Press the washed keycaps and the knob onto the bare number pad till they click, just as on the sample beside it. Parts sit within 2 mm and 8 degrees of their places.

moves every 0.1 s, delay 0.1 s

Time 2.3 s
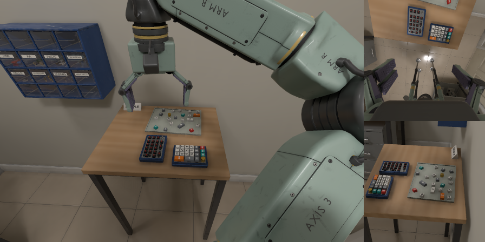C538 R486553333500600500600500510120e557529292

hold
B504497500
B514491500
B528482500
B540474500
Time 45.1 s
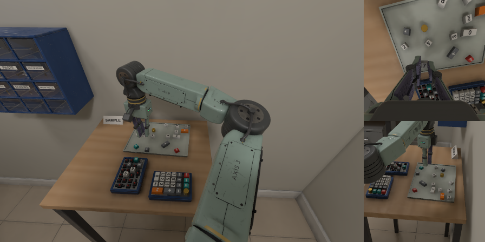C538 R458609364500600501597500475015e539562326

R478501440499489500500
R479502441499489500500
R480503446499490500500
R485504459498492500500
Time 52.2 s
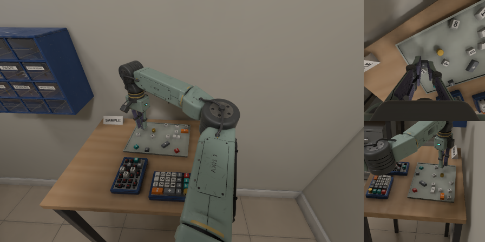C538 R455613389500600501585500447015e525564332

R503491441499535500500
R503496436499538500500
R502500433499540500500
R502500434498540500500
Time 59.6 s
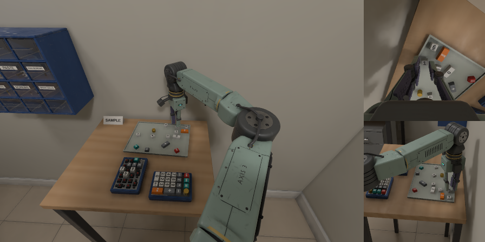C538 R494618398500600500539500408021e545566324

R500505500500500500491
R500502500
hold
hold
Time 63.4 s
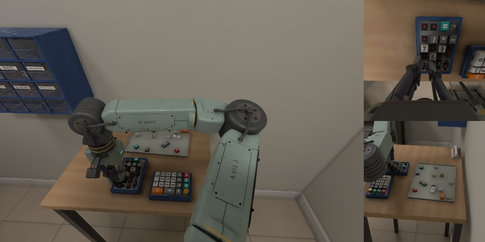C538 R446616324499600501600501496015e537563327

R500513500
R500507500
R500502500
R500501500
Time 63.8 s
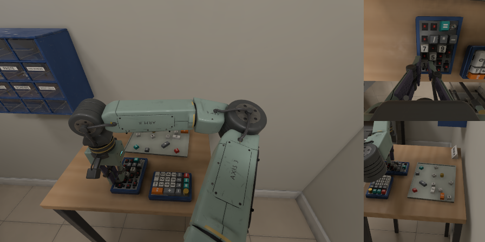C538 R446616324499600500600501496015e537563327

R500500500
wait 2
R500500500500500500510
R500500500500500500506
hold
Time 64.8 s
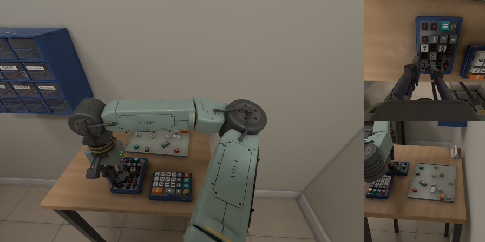C538 R447616324500600500600500496021e537562327

R508488506500505500500
R519487514500511500500
R532489524500518500500
R543493531500524500500
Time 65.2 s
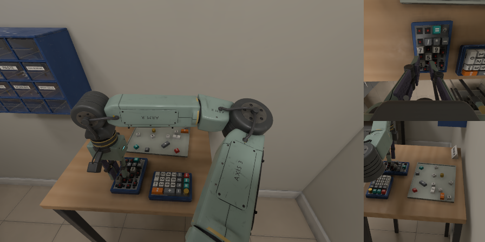C538 R452611328500600500599500485021e544560323

R549497536500528500500
R551500538500529499500
R552501539500530499500
R551503538500529500500
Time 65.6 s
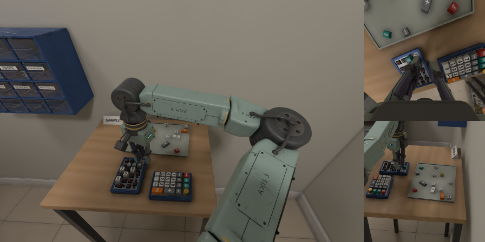C538 R472610343500600500585500448021e558561312

R550506537500529500500
R543510532500525499500
R532512524501519499500
R520512516501512499500
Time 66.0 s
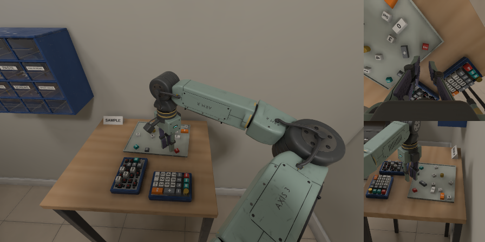C538 R491613357500600499559500419021e566563305

R509510507
R502508502500501500500
R500506500
hold
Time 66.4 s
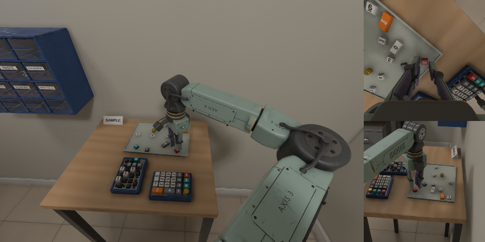C538 R495617360500600500553500415021e567564305

hold
R499501500
hold
hold
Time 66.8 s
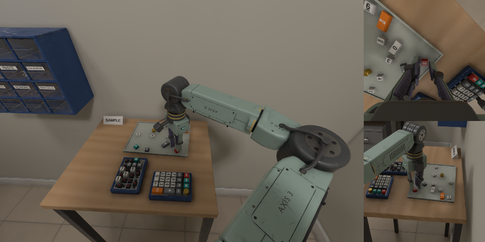C538 R495617360500600500553500415021e566564305

hold
R499505499
R499510499
R499509499
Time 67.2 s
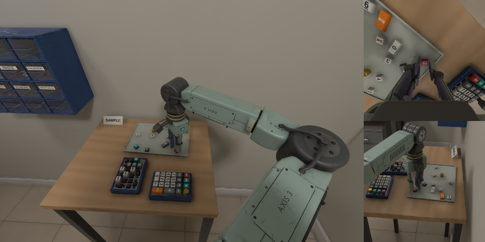C538 R495619359500600500553500415021e567565305

R500504500501500500491
hold
R500501500
hold
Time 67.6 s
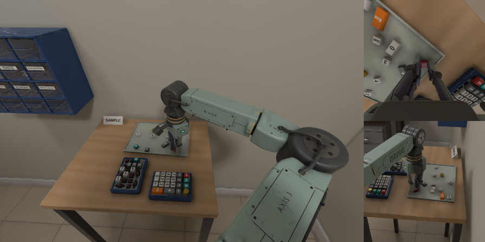C538 R495620359500600501553501415015e567566305

R500500500
R500495500500500500496
R499488499500499500500
R493481497500496500500e495494504
R484477495500491500500
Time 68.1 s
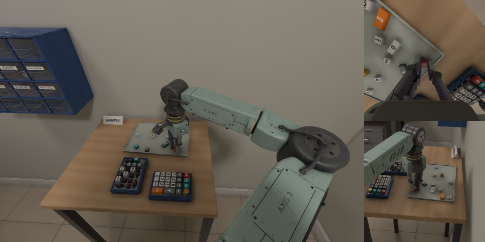C538 R494617359500600501554501416015e566564305

R467479490499481500500
R452484485499472499500
R439492480500464499500
R434498479500462500500
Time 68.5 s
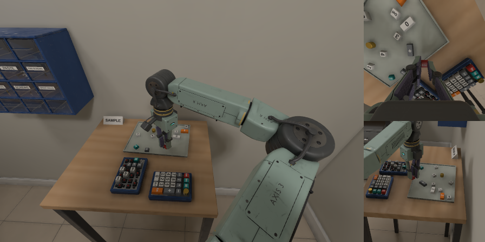C538 R479610354501600500577499436015e556561314

R433501478500461501500
R440503481500465501500
R454504485500473501500
R471504490500482500500
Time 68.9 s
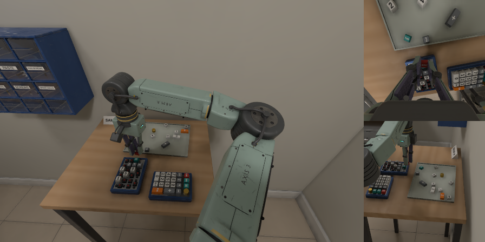C538 R456610347501600500598500479015e542562324

R486504495500491501500
hold
R500503500
hold
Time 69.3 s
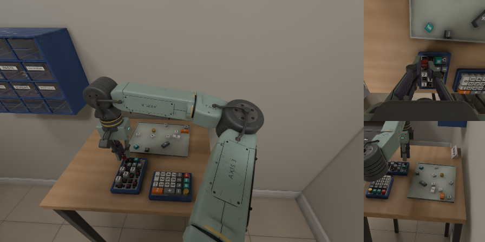C538 R448611344500600500600500495015e536563328

R500501500
hold
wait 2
R500505501
R500509501
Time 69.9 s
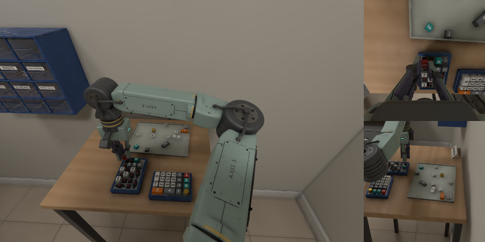C538 R448612344500600500600500495015e536563328

R500510501
R500507501500501500500
R500508500
R500510500
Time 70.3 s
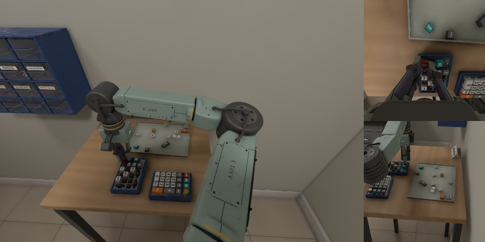C538 R448615344500600500600500494015e536565328

R500511500
R500512501
R500507501
R500502501
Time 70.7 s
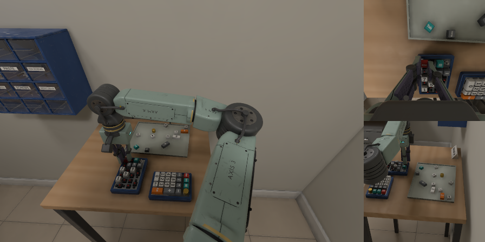C538 R447616345500600500600500494014e536566329

R500500500
hold
hold
R500500500500500500510
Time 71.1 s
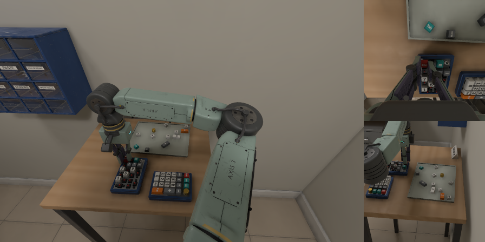C538 R448616344500600500600500494015e536565328

R500500500500500500506
hold
hold
R500499500
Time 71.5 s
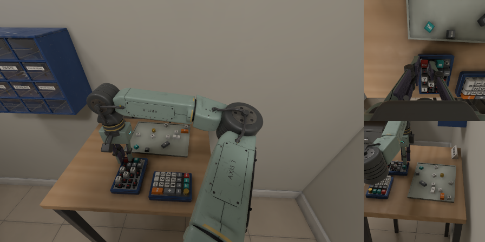C538 R448616344500600500600500494021e536565328

R500496501
R502491504500501500500
R505488509500503500500
R512487521500507500500
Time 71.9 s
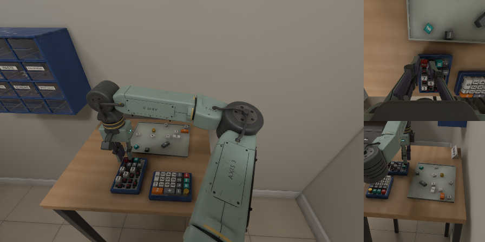C538 R448613346500600500600500492021e536564328

R521490536500512500500
R529493550500517500500
R534497557500520500500
R535499560500521500500
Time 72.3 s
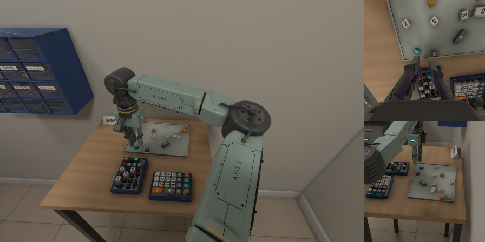C538 R457610361500600500597500474021e539563326

R536501560501521499500
R537503562501522499500
R534507558501521500500
R530510551501518500500
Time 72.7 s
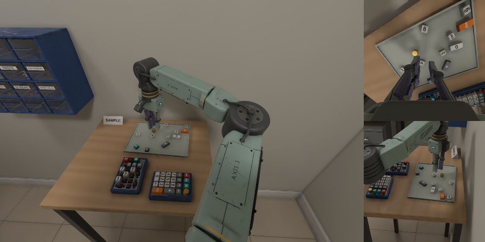C538 R472610386500600499584500446021e539563326

R522512538501513499500
R514512524501508499500
R505511511
R501509504501501500500
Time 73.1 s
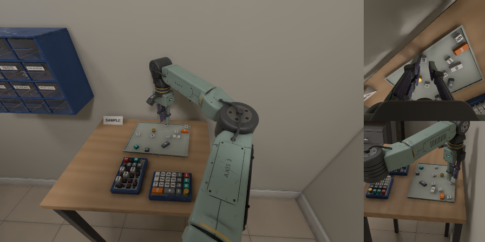C538 R481615400500600499574499433021e535565329

R499506501
hold
hold
hold
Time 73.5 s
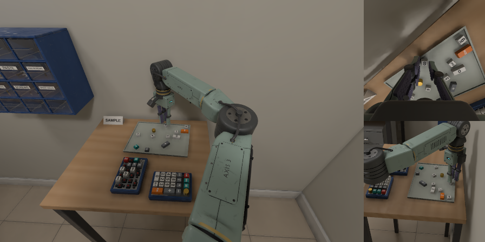C538 R481617401500600500574500433021e535567329

R499506499
R499511498501499500500
R499510498
R500504499500500500491
R500501500
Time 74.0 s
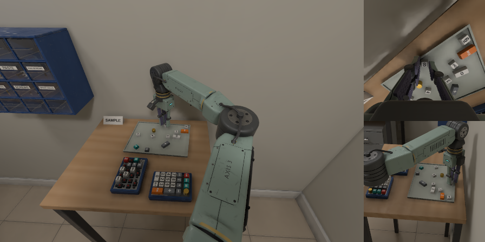C538 R480620400500600501575500433021e536568329

hold
hold
R500499500
R500495500
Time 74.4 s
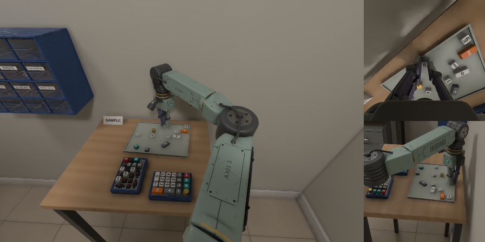C538 R480620400500600500574500433015e535568329

R499488499500499500497
R497481494500498500497
R494477485500496500500
R487479469500491500500
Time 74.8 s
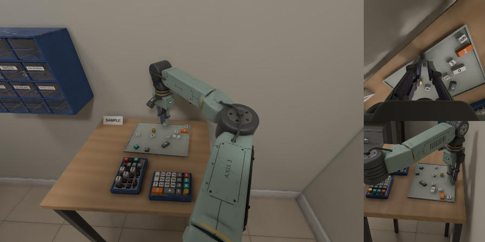C538 R480616399500600500575500434014e535566329

R480484454500486500500
R475491443500483500500
R473497437499482500500
R472500433499481500500
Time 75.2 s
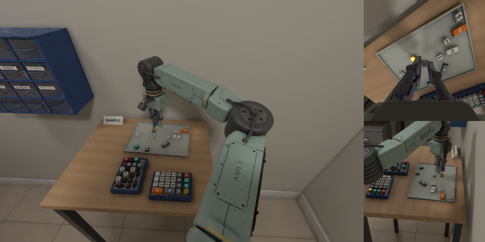C538 R471609379500600501587500451014e543562324

R472501434499481500500e506503497
R471500434499480500500
R472501435499481500500
R476502442499483500500
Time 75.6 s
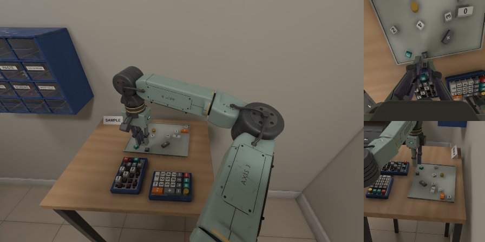C538 R460609352501600502597500476014e544562323

R479503450498486501500
R485504466498490500500
R491504481499494500500
R496504493
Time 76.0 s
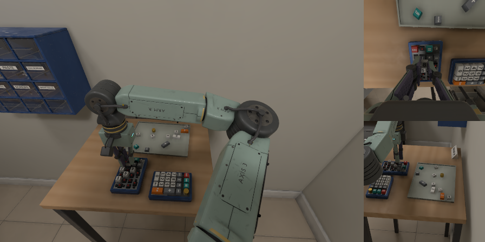C538 R452610334501600501600499494014e541561325

R498504498
hold
R500502500
hold
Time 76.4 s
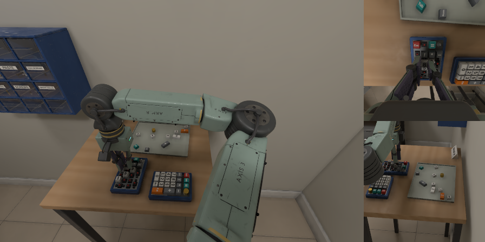C538 R452611333500600501600500495014e541562325

hold
hold
R500504500
R500508500499499500500
R500509500
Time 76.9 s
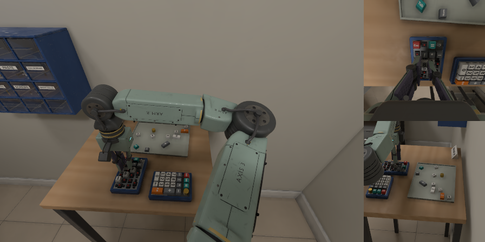C538 R452613333500600501600500495014e541563325

R500507500
hold
R500501500500500500505
hold
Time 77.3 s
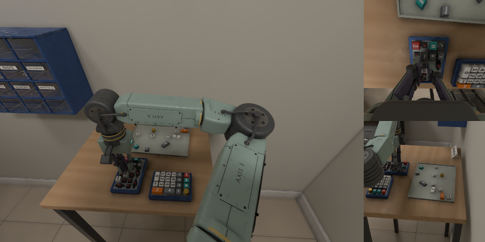C538 R452615333500600500600500496014e541564325

hold
hold
hold
R500499500
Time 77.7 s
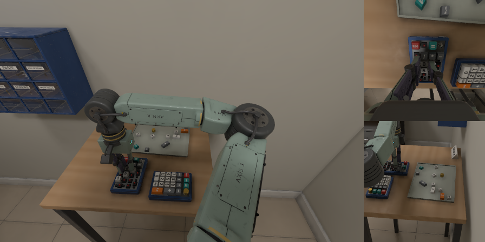C538 R452615333500600500600500496019e541564325

R500497500
hold
hold
hold
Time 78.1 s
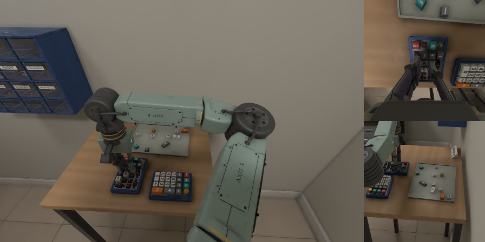C538 R452614333500600500600500496020e541564325

R500500500500500500480
hold
hold
hold
hold
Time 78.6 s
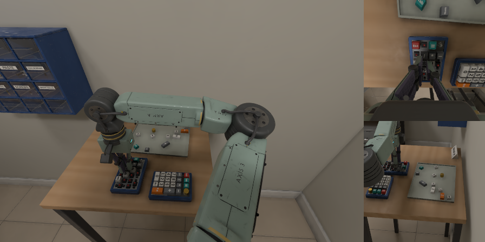C538 R452614333500600500600500496000e541564325

hold
R499501500
R499506500
R500511500
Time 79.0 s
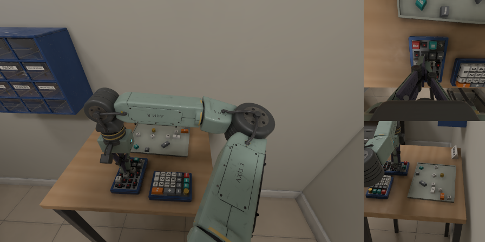C538 R452615333500600500600500496000e541564325

R500512500
R501512500500500500500
R501506501
R501499501
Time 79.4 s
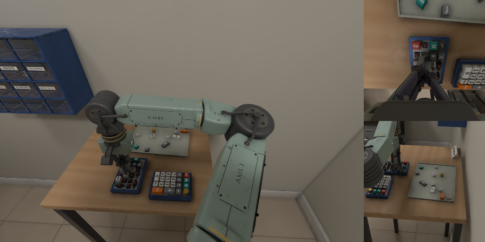C538 R452615333500600500600500496000e541565326

R501497501
hold
hold
hold
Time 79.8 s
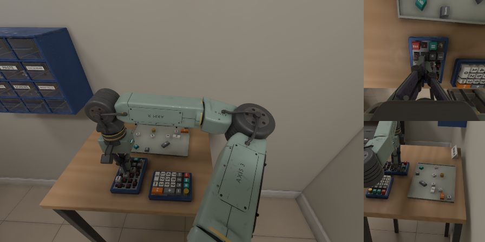C538 R452615333500600500600500496000e541564325

R499498500
R500495501
R502491505
R506490512500500500521
R511491525500499500500
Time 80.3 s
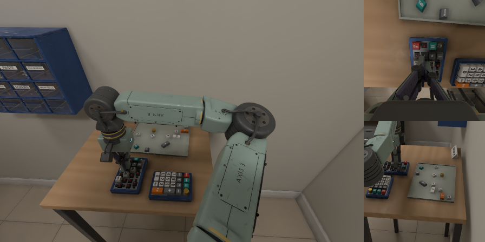C538 R452612335500600500600500496000e542563325

R517494538
R521501547500498500500
R521508548
R517512541
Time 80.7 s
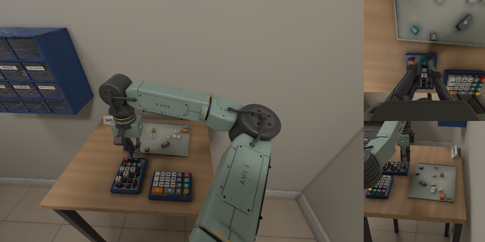C538 R459611350500600500600500498021e545565324

R512512529501499500500
R507511515
R503509506
R500507501
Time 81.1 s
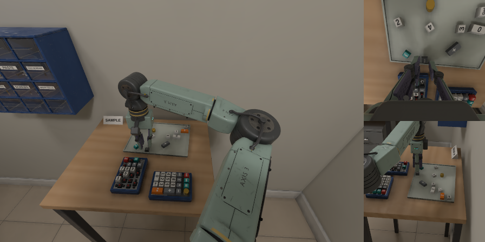C538 R464615361500600500600500499021e545568324

R500505500
hold
R500501500
hold
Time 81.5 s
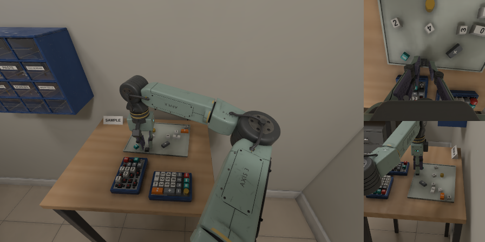C538 R464617361500600500600500499021e546569324

hold
R500505499
R500510498
R500509498
R499504500500500500491
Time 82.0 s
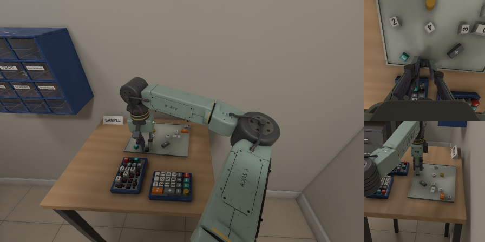C538 R464620360500600500600500499021e546570324

R499502500
R500501500
hold
hold
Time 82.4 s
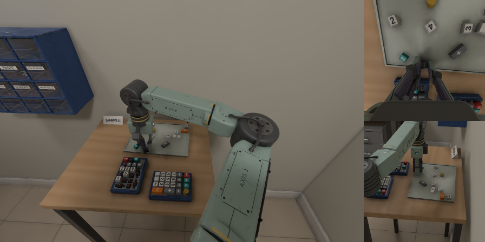C538 R464620360500600500600500499015e546570324

R500500500500500500496
R500499500
R500494500
R499488499500501500500
R498481497500506500500
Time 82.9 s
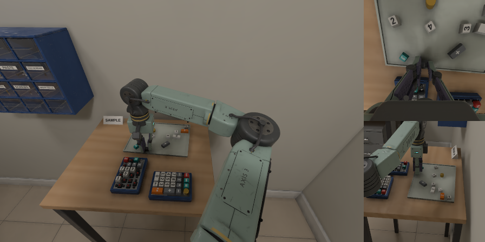C538 R464619360500600500600500499015e546570324

R495477494500513500500
R491479488500526500500
R486484481499539500500
R482491475499550500500
